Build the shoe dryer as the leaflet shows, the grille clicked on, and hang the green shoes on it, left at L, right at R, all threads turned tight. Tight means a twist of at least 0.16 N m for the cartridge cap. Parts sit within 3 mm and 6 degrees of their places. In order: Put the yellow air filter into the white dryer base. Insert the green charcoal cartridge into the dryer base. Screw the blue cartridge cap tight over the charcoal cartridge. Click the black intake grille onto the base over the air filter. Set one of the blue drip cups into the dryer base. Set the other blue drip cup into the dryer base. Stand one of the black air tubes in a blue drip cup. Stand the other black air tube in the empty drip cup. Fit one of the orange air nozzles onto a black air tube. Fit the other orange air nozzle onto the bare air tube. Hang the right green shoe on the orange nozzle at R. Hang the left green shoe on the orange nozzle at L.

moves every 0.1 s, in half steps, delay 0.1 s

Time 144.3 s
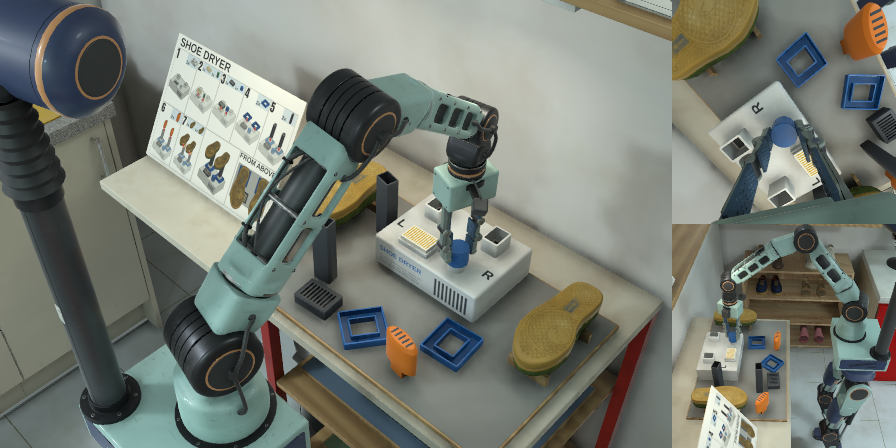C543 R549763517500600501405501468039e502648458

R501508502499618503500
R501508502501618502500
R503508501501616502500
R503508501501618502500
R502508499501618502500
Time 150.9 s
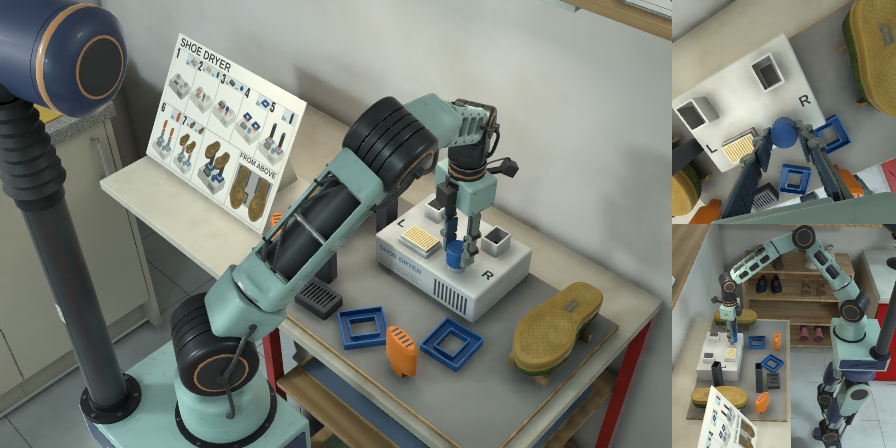C543 R549764517500600500546500411039e512653449

R500502500501610502500
R500502500501610502500
R499502503501608502500
R499502503500610500500
R501502502501606502500
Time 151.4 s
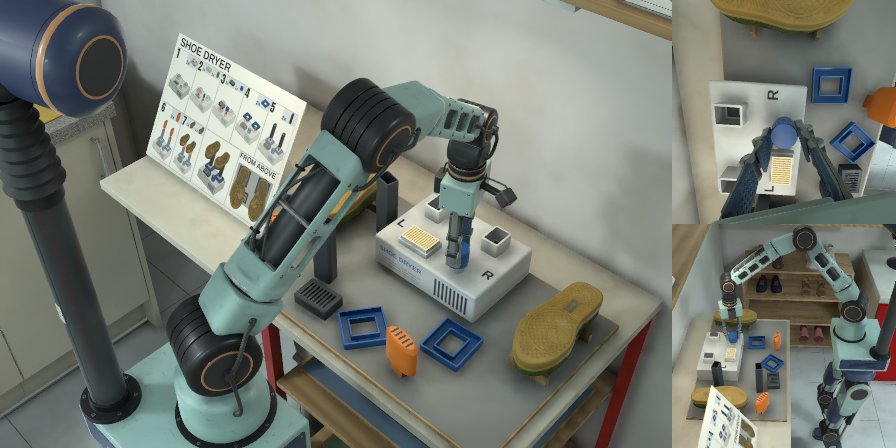C543 R549764517500600500456500410039e506650455

R501502502501578502500
R501502502500552500500
R501502502498538501500
R501502502498536501500
R501502502500536500500
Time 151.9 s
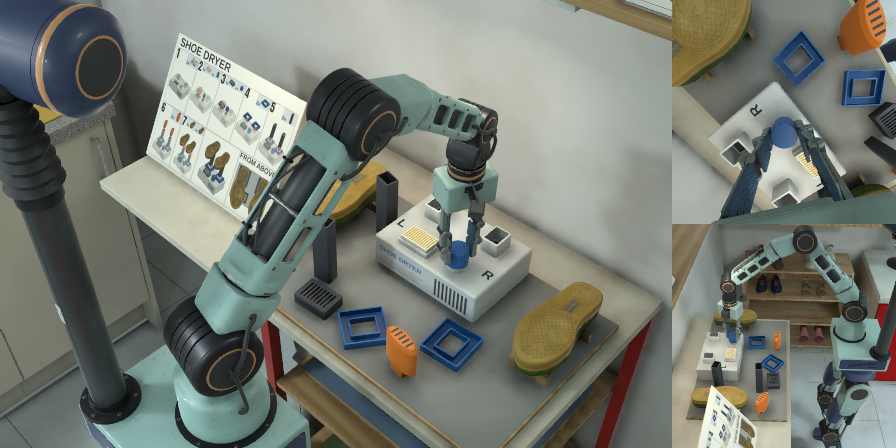C543 R549764517500600500406500466039e502648459

R501502502501542502500
R501502502501568502500
R501502502501594502500
R501502502501606502500
R501502502501610502500
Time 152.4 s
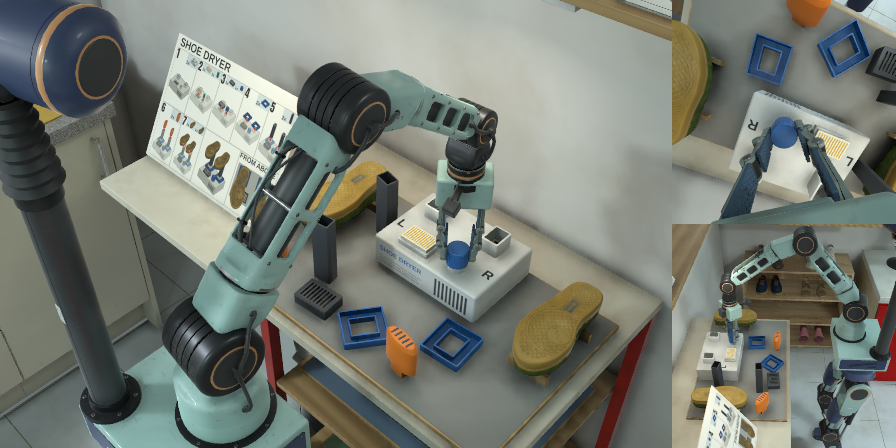C543 R549764517501600500402501522039e499648462

R501502502501610502500
R501504502501610502500
R501504502501612502500
R501504502501612502500
R503504501501610502500
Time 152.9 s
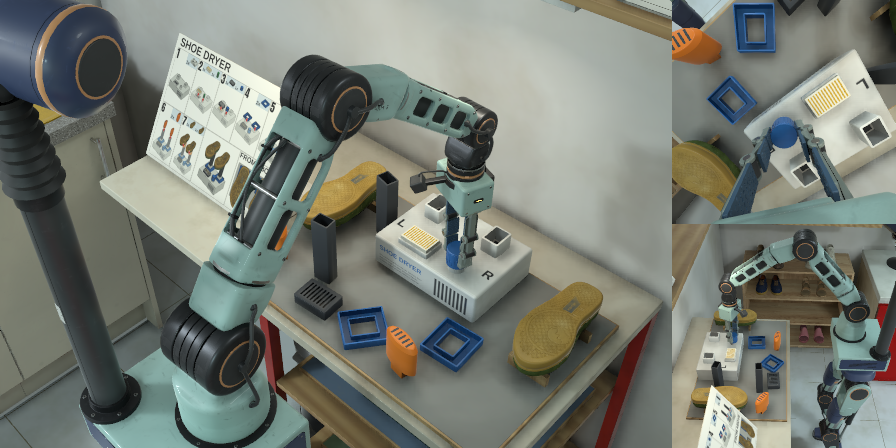C543 R549764517501600499470501595039e493648468

R502504499503610501500
R502504499502608499500
R502504499500610500500
R502504499500610500500
R502504499500610500500
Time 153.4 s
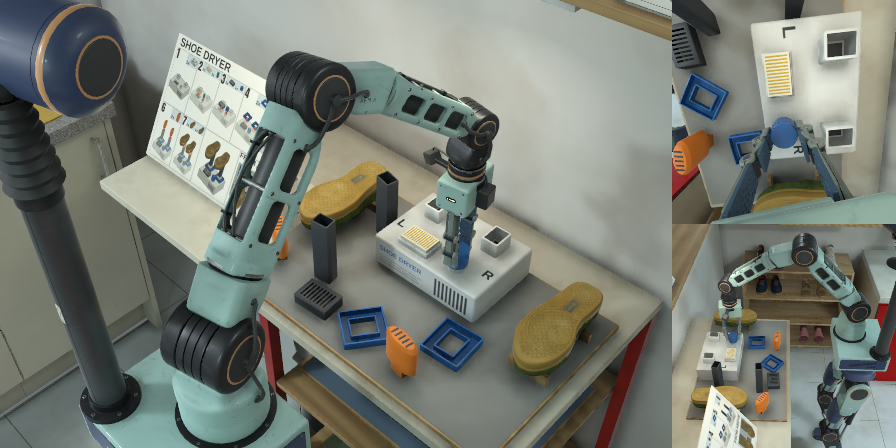C543 R549764518500600500566500575039e488649474

R502504499500610500500
R502504499500610500500
R502504499498612501500
R502504499498610501500
R502504499500610500500
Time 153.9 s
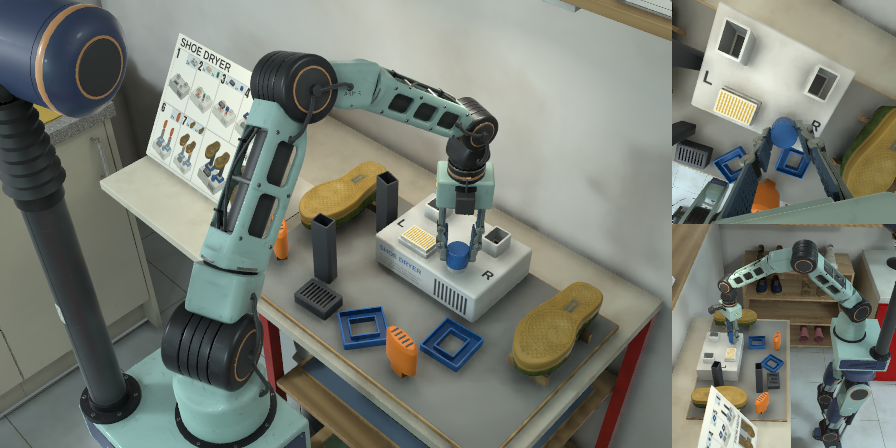C543 R549764518500600500598500482039e482652481

R502504499501602502516
R502504499501564502500
hold
hold
R499500498500496500500
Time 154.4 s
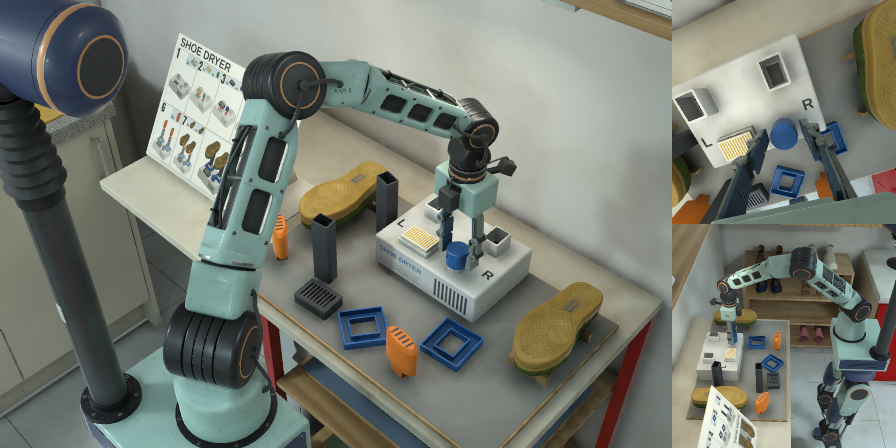C543 R550765518500600501563501422055e478655485

R499500498500474500500
R500500500499444498500
R500500500499416498500
R498500501500400500500
R500500500500390500500
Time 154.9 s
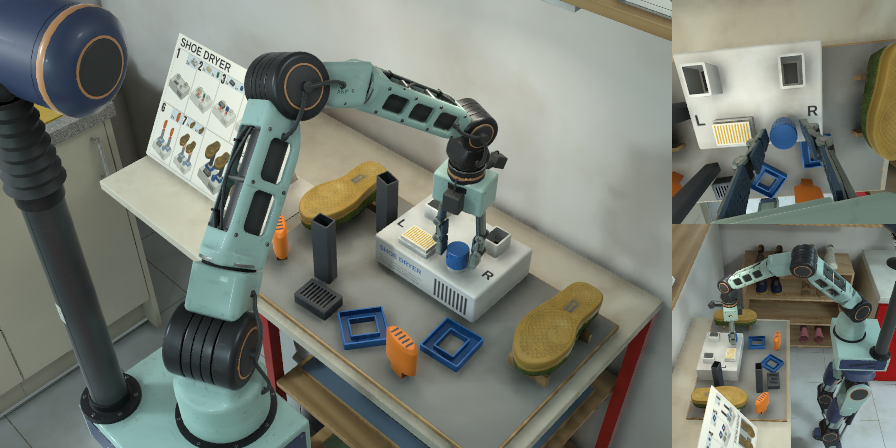C543 R549765518500600500587500451055e480653483

R500500500500388500500
R500498500500390500500
R500500500500390500500
R500500500500390500500
R500500500502390499500
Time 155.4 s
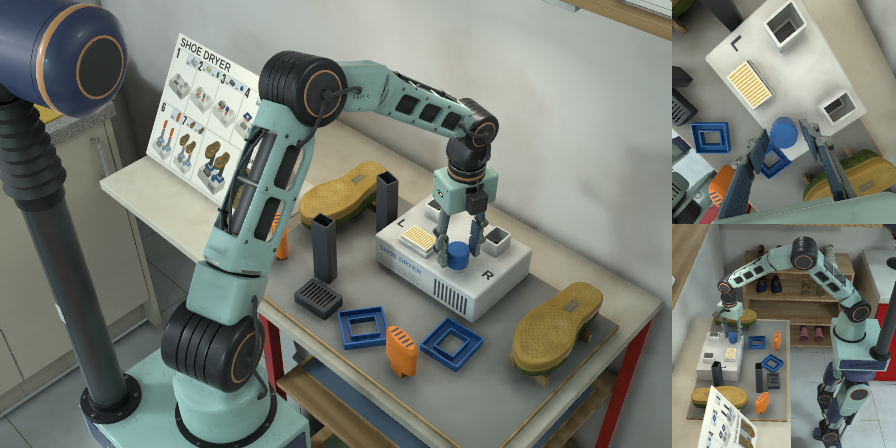C543 R549765517500600500592500540055e486650476

R500498500502392499500
R500500500500392500500
R501500502500390500500
R500500500500388500500
R500498500500392500500
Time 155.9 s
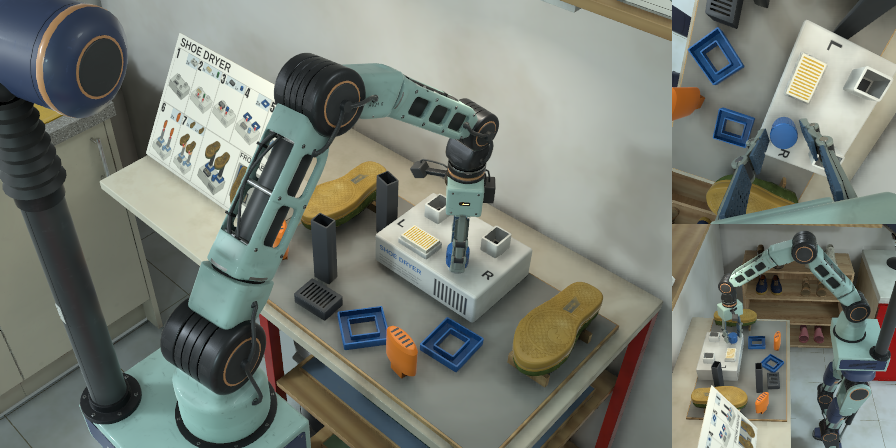C543 R549765518500600500501500600055e492649470

R500500500500392500500
R500500500502390499500
R500500500502388499500
R500500500500390500500
R500500500499392498500
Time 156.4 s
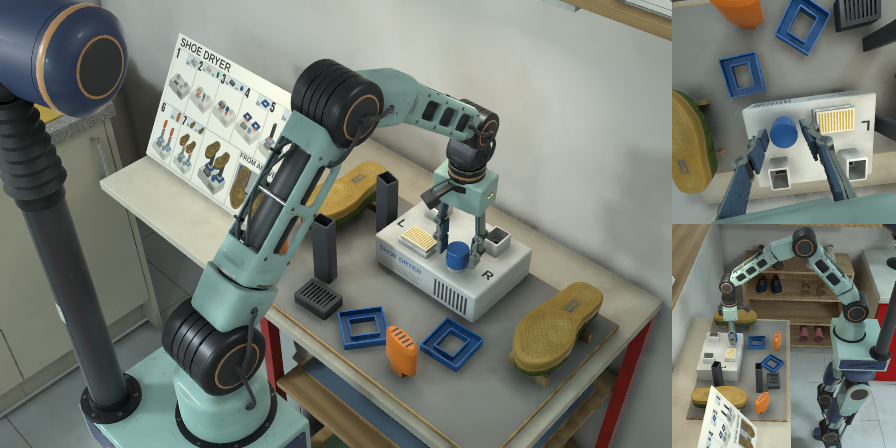C543 R549765518500600500414500552055e497648464

R500500500499392498500
R500500500500388500500
R500500500500392500500
R500500500502392499500
R499500498500390500500
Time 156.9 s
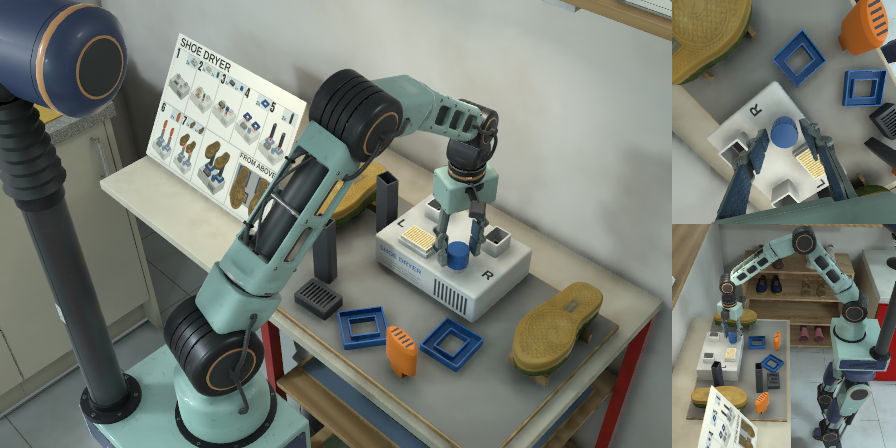C543 R550765518500600500407500462055e503649458

R500500500500390500500
R501500502500388500500
R500500500502390499500
R500500500502390499500
R499500498499390498500
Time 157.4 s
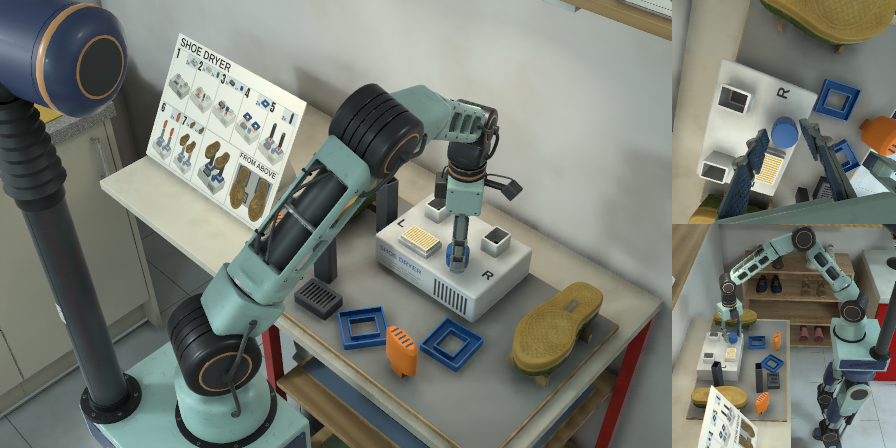C543 R550765518500600500485500401055e509651452

R500500500499388498500
R498500501500396500475
R500500500500434500500
hold
hold
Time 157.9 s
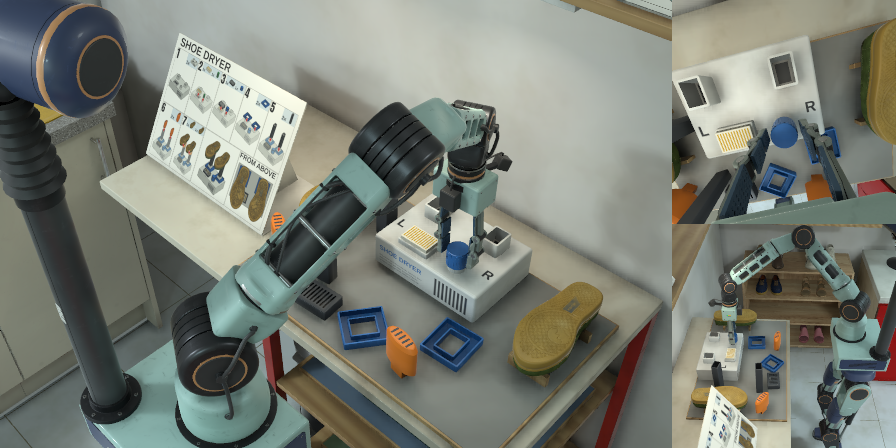C543 R550765517500600500575499434048e515654447

hold
hold
hold
hold
R500502500501528502500
R500502500501560502500
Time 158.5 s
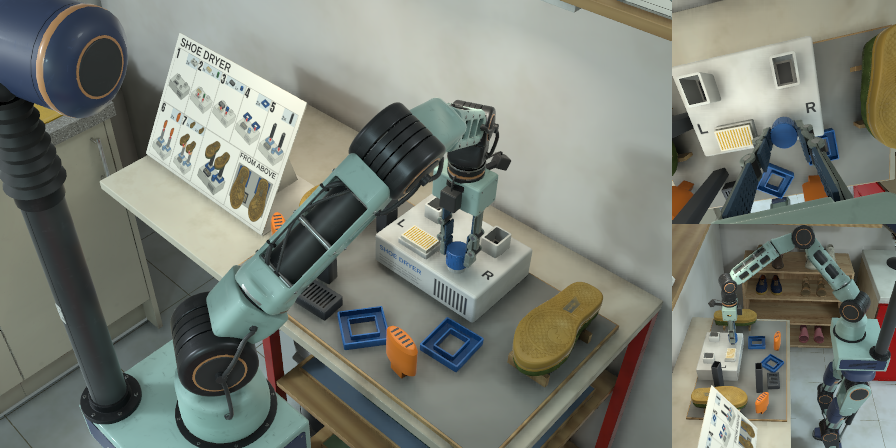C543 R549765517500600500575499434039e515654447

R500502500501588502500
R500502500501604502500
R498502501501610502500
R498502501501612502500
R498502501501614502500
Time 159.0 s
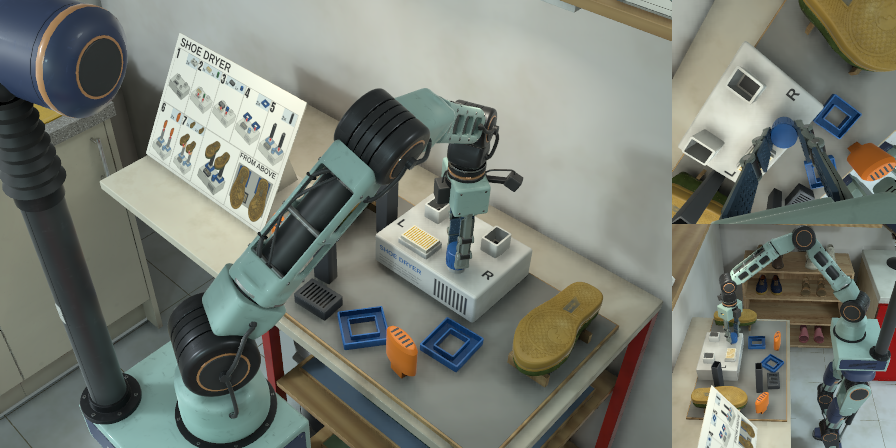C543 R549765517500600500505500400039e510651452

R499502503501614502500
R499502503501612502500
R499502503500614500500
R501502502500612500500
R501504502501612502500
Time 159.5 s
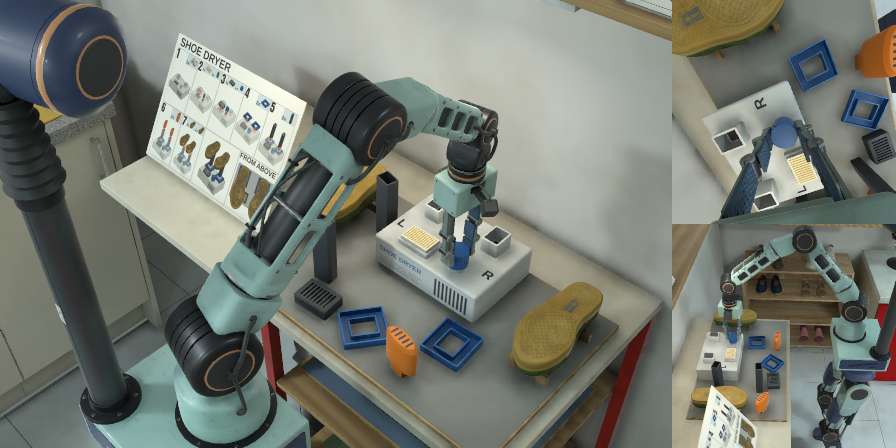C543 R549765517500600500421500439039e503649458

R501504502501614502500
R501504502499612503500
R501504502499614503500
R501504502501614502500
R501504502501614502500
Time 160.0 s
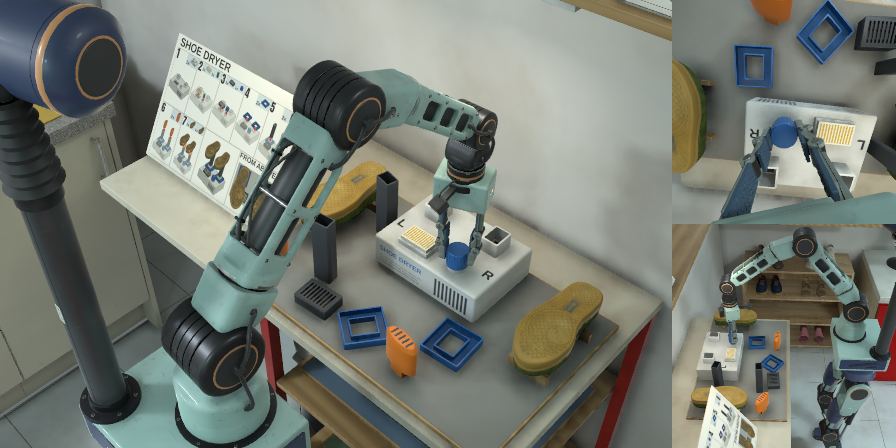C543 R549765517501600500413501549039e497648464

R501504502501614502500
R501504502501612502500
R501504502501614502500
R500504500501614502500
R500504500500614500500
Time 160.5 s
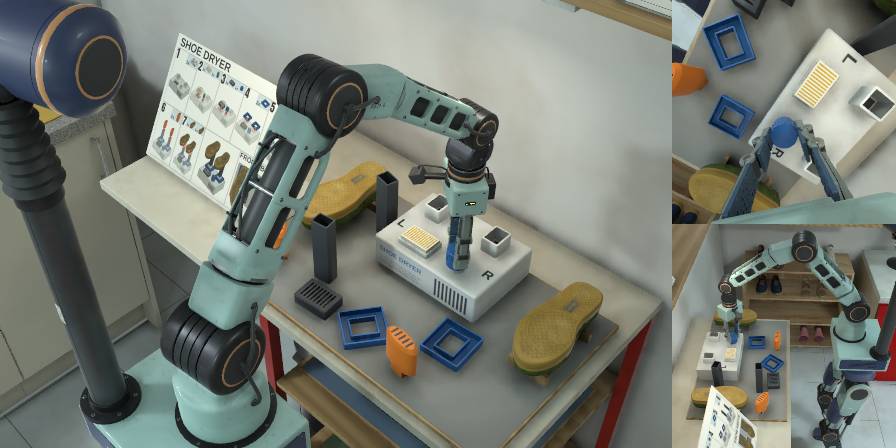C543 R549765517500600500501500600039e492649471

R500504500500612500500
R500504500500608500500
R500504500500586500500
R500504500500564500500
R500504500500552500500
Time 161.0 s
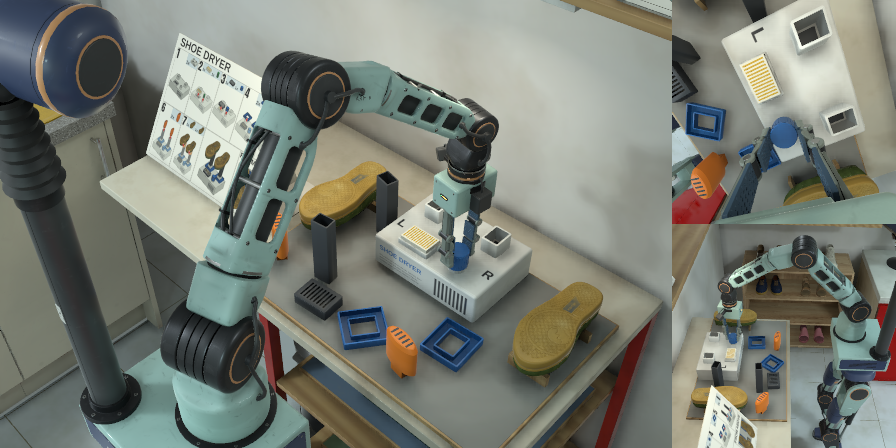C543 R549765518500600500584500555039e486650476

R500504500500550500500
R500504500500550500500
R500504500500548500500
R500504500500548500500
R500504500500550500500
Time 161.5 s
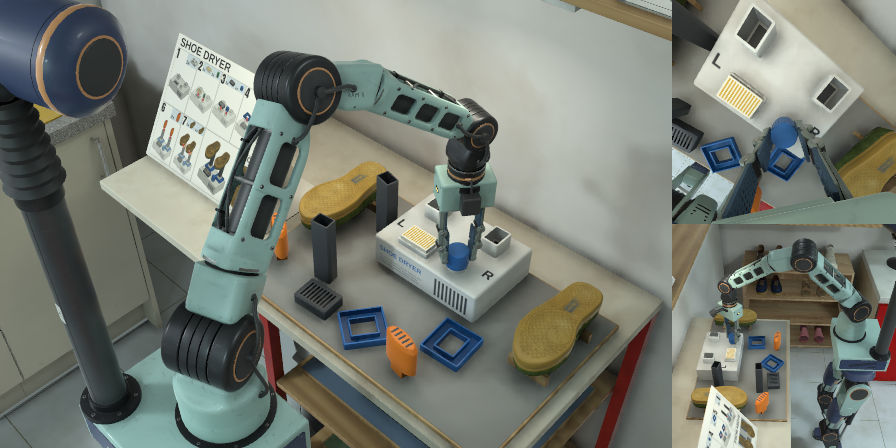C543 R549765518500600500599500514039e483651479

R500504500501552502500
R500504500501550502500
R500504500500548500500
R500504500498550501500
R500504500501550502500
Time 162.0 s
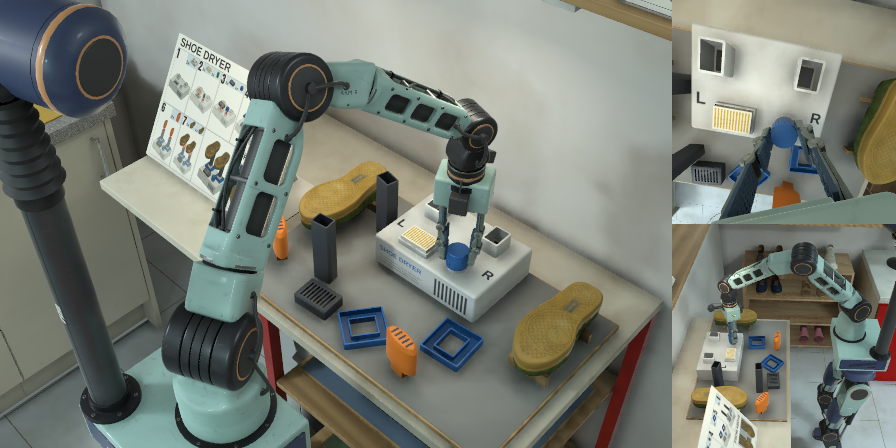C543 R549765518500600500595500467039e481653482

R500504500501550502500
R500500500500498500500
hold
hold
hold
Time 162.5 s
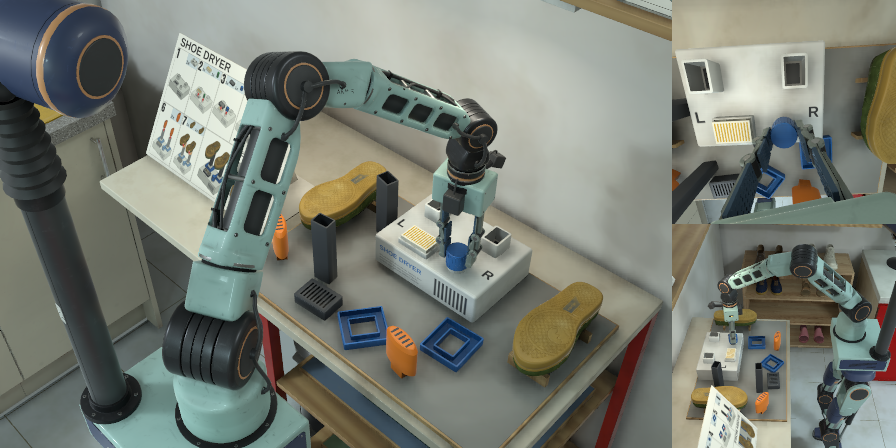C543 R549765518500600500585500447039e480653483

hold
R500500500500498500517
hold
hold
hold
hold
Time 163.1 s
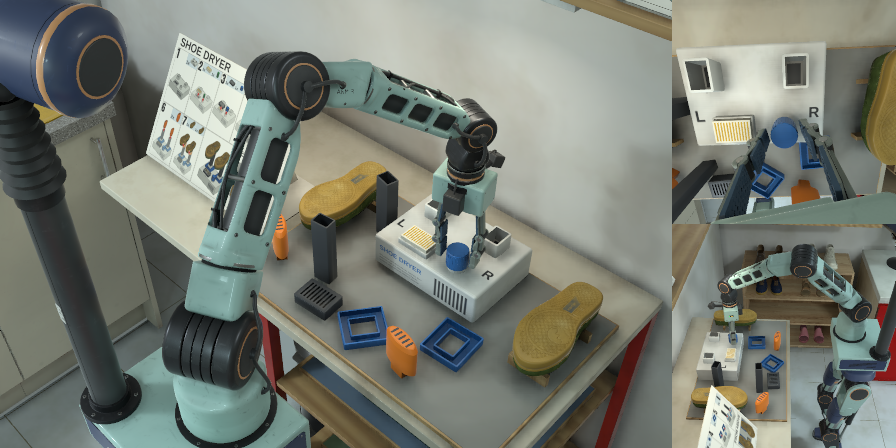C543 R549765518500600500585500447054e480653483

R500488500
R500470500
R493456498500494500500
R480454497500486500504
R454466496502470499500
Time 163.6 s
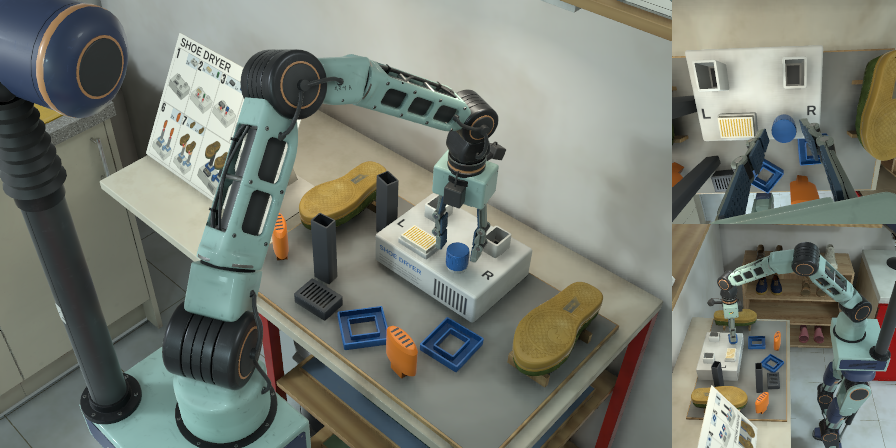C543 R549759517500600501586500449056e478651481

R423486494506452498507
R397504492507436497500
R383518488508426499503
R379526490507422502500
R379530490507420502503
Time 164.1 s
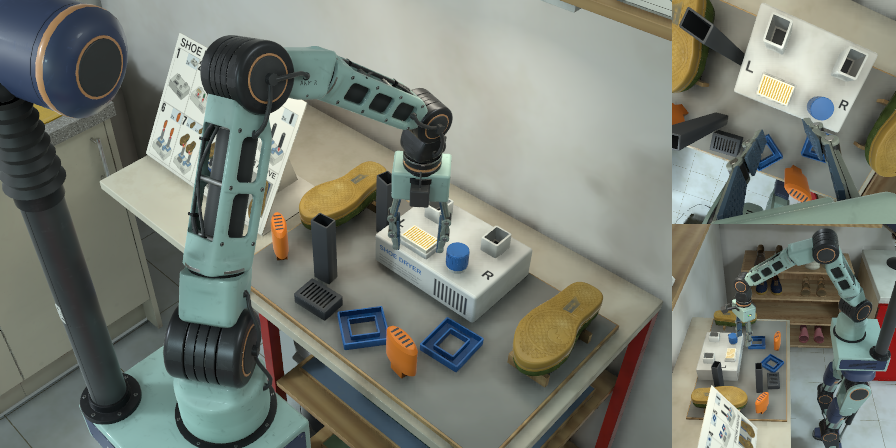C543 R527757516501600506600500494067e468639468

R384530488507424502500
R389532488506428504503
R400534490504436505500
R414540494504446505500
R434544495502458506500
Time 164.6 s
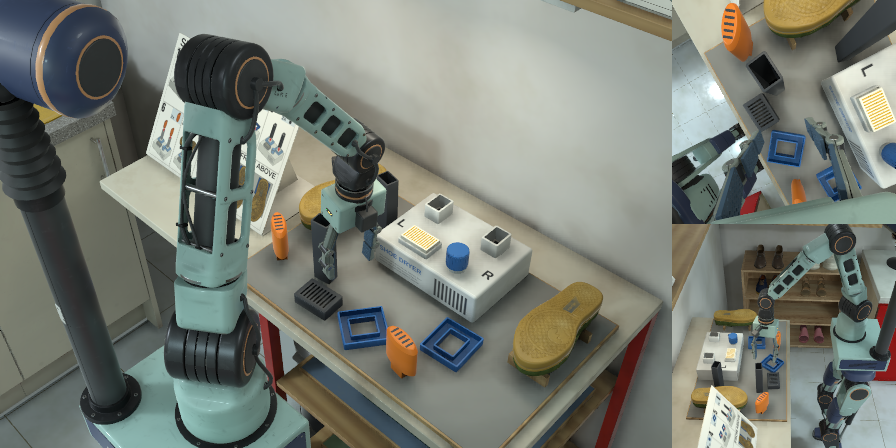C543 R497766513493599510581499559073e463633458

R455548493502472506500
R475540496501484504500
R491530499
R500518500
R500508500
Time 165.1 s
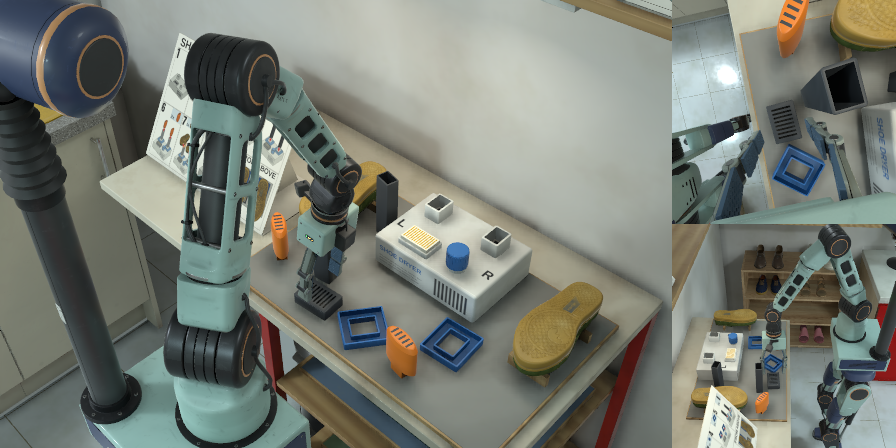C543 R486776512488599510564500577073e466636463

hold
hold
hold
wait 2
R501516502
R499530503
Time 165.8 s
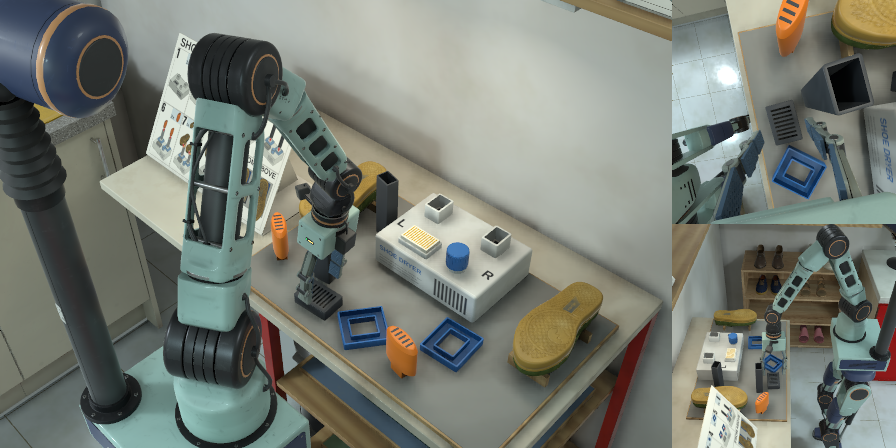C543 R486777512488599510564500577073e466636464

R499540503
R500538500502500499500
R500530500
R500520500500500500471
R500508500
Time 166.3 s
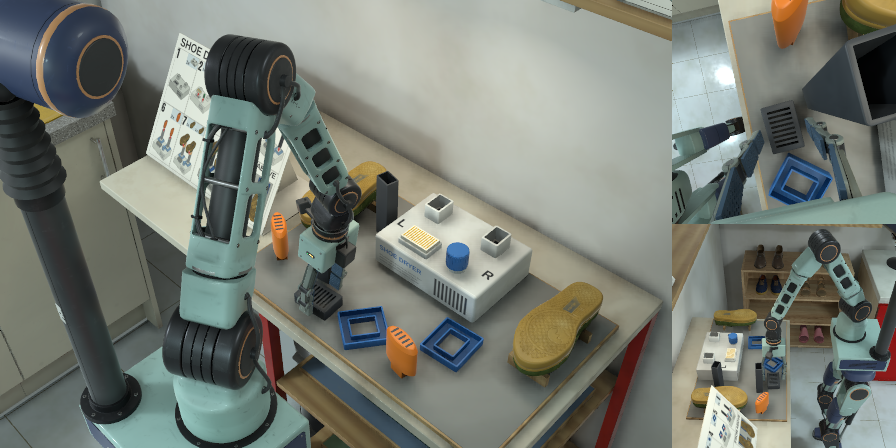C543 R486787512488599510564500577073e470640470

hold
hold
R500500500
hold
R500498500
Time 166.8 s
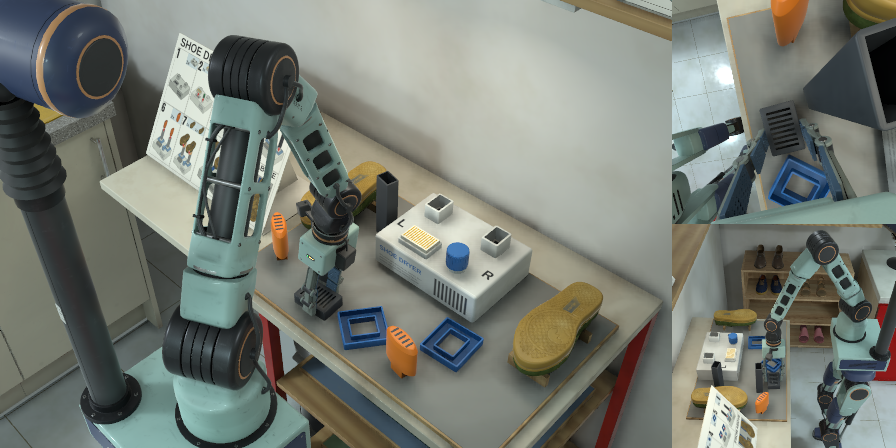C543 R486788512488599510564500577053e471641471

R500482500
R501464497
R501442485
R503432473500502500500
R506438466500504500500
